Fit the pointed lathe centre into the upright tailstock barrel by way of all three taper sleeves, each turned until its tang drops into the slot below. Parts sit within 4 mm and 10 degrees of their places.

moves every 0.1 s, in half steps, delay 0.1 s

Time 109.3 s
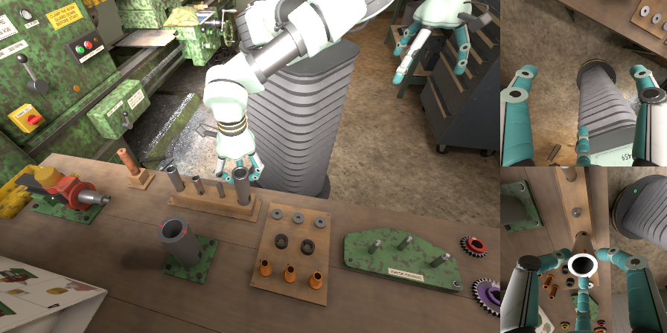C548 R482615348500600500582500557043t500471647i526515646m474515647e541525370 L591570384500600500421500439142t500582647i571459647m429459647e632522441

Rt500501500i499499500m501499500
Rt500514495i485491493m516491493
Rt500527488i472484484m529484483
Rt500533482i463479474m538479473
Rt500531483
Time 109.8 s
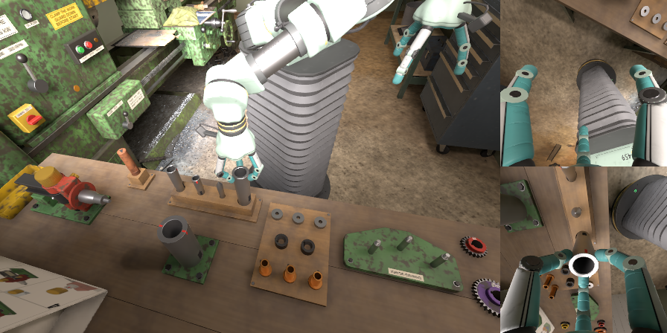C548 R482615348500600500582500557038t500474646i524514646m477514646e541525370 L591570384500600500421500439142t500582647i571459647m429459647e632522441

R501486504m536479475
R501468504
R501442504500496500500
R500412503500492500500
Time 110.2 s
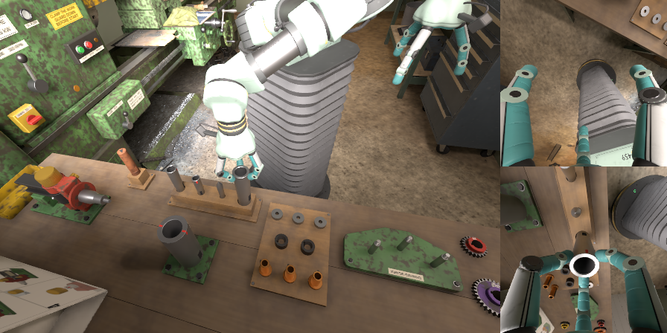C548 R482613348500600500582500557038t500474646i524514646m477514646e541523371 L591570384500600500421500439142t500582647i571459647m429459647e632522441

R498388501500488500500
R493366498500486500500
R485360489500484500500
R471362478500484500500
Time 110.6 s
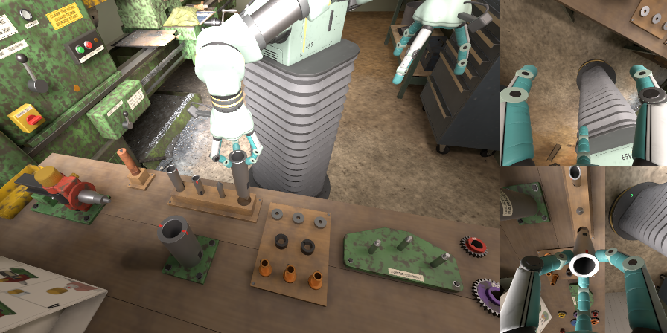C548 R482594347500600501577500563038t500474646i524514646m477514646e540510378 L591570384500600500421500439142t500582647i571459647m429459647e632522441

R455376462500484500500e440440516
R440392446500486500500e422454497
R428412432497486500500e408470480
R419432425497486500500e398488465
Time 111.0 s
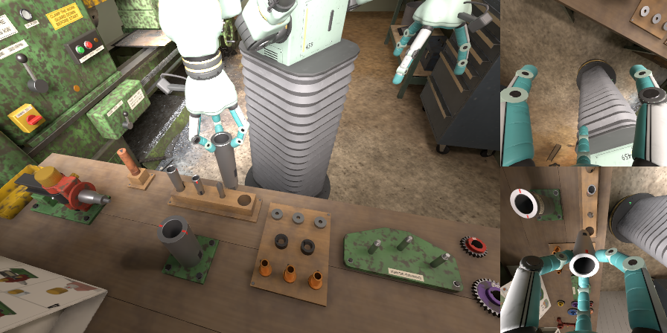C548 R473577339500600501572499570038t500474646i524514646m477514646e528501379 L591570384500600500421500439142t500582647i571459647m429459647e632522441

R414452418497484500500e390504456
R410468417498484501500e382520450
R411478415498484501500e381532448
R412484417498484501500e380542449
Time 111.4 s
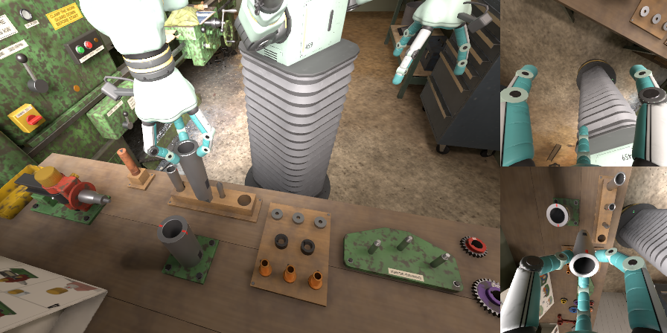C548 R460572326500600501566499575038t500474646i524514646m477514646e515502374 L591570384500600500421500439142t500582647i571459647m429459647e632522441

R421488428498486501500e388546456
R434490440498488501500e402546464
R454490460497492500500e427540475
R475488476497494500500e452528483
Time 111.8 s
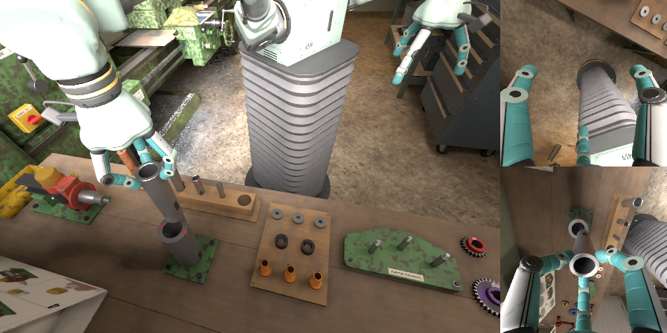C548 R446572313500600501560499580038t500474646i524514646m477514646e493509366 L591570384500600500421500439142t500582647i571459647m429459647e633522441

R489488491e474518491
Re486512493
hold
hold
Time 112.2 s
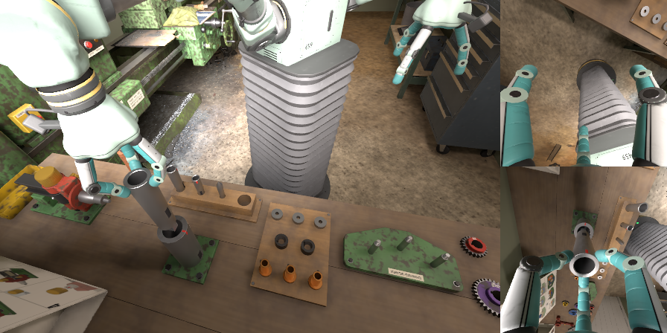C548 R445572311500600500559500581038t500474646i524514646m477514646e491511366 L591570384500600500421500439142t500582647i571459647m429459647e633522441

hold
hold
hold
R502488509
hold
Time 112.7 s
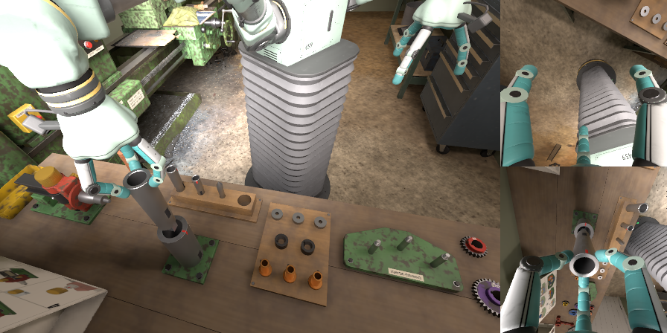C548 R445572311500600500559500581038t500474646i524514646m477514646e491511365 L591570384500600500421500439142t500582647i571459647m429459647e633522441

hold
R504490507
hold
hold
hold
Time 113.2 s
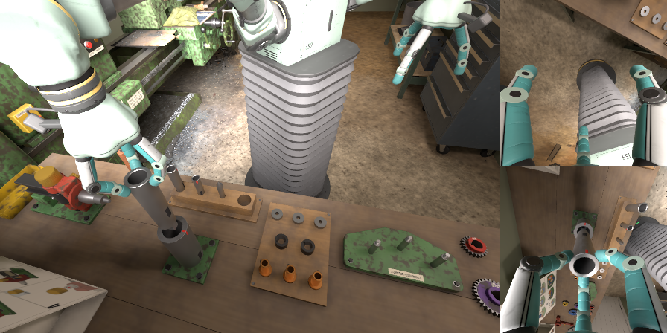C548 R445572311500600500559500581038t500474646i524514646m477514646e491510366 L591570384500600500421500439142t500582647i571459647m429459647e633522441

R501496504500502500500
R501502504503502500500
R501514504
R501524504502502499500t500529485i464477474
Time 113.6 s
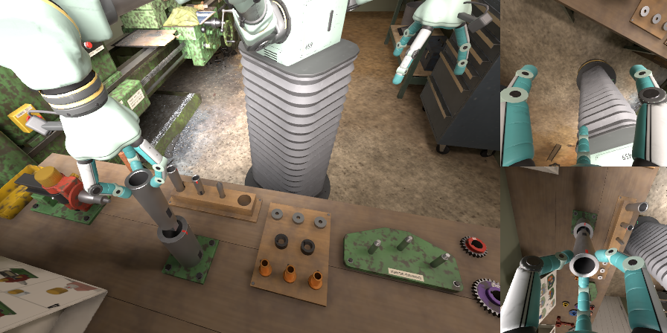C548 R445573311500600501559499581038t500474646i524514646m477514646e491511365 L591570384500600500421500439142t500582647i571459647m429459647e633522441

R502540506
R501552507500502500500
R501562507
R502566506e503534479
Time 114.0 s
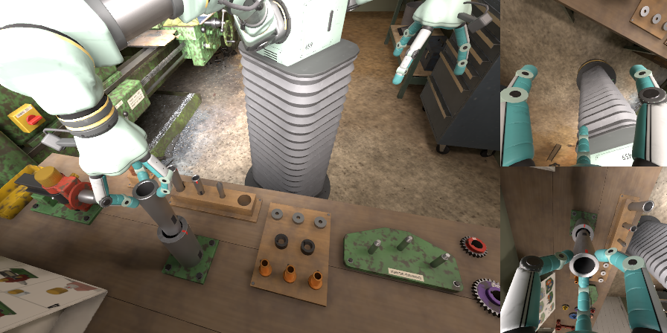C548 R445583311501600502560498580038t500474646i524514646m477514646e493515363 L591570384500600500421500439142t500582647i571459647m429459647e633522441

R501570504e502536480
R501570504e500540479
R499570506e500542479
R502570506e500544479
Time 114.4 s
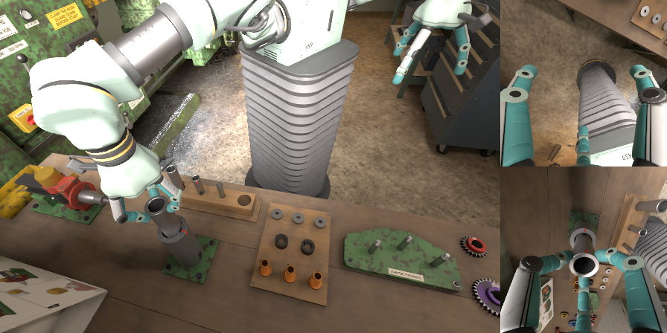C548 R445594311501600502560498580038t500474646i524514646m477514646e493519360 L591570384500600500421500439142t500582647i571459647m429459647e633522441

R502568506e499544480
R502562506e499544480
R501552507e499540483
R502540506e498534486
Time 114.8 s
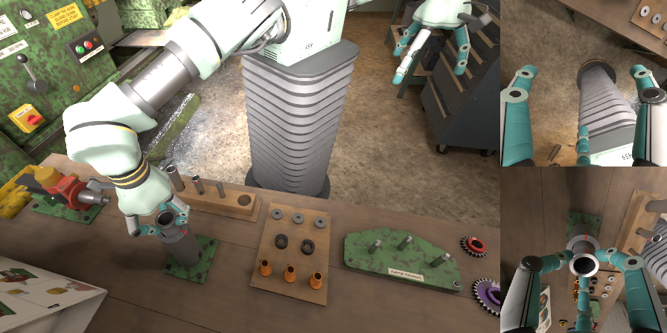C548 R445608311501600502560498580038t500474646i524514646m477514646e494527357 L591570384500600500421500439142t500582647i571459647m429459647e633522441

R502528506e497526490
R502518506e494520492
R502510506
R502506506
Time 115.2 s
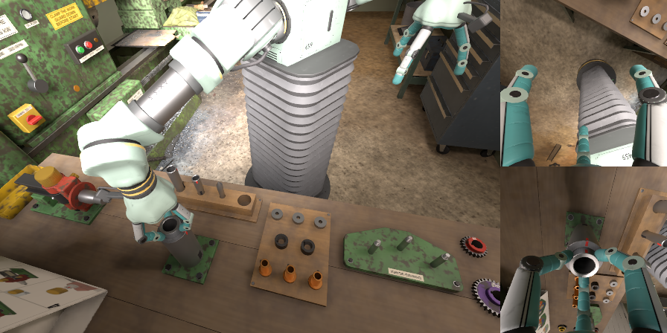C548 R445613311500600501560499580038t500474646i524513646m477514646e494529356 L591570384500600500421500439142t500582647i571459647m429459647e633522441

Ri463480474m534479475
hold
hold
R502508506t500516494i479488490m519488491
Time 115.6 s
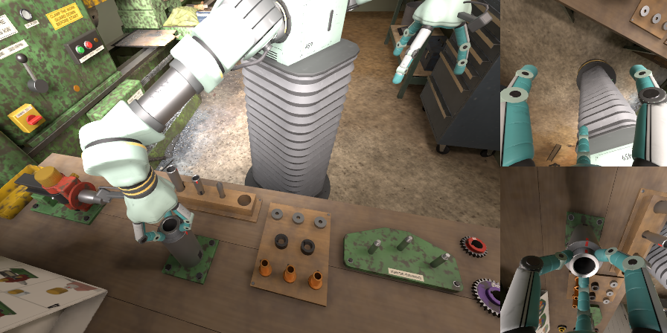C548 R445613311500600501560499580038t500474646i524514646m477514646e493530356 L591570385500600500421500439142t500582647i571459647m429459647e632522441

Rt500499500i500499500m501500500
R502506506t500498500i501500500m499501500
R501504504t500498500i502501500m498501500
R501496504t500497500i502502500m497502500
R499484506t500494500i505503500m494503500
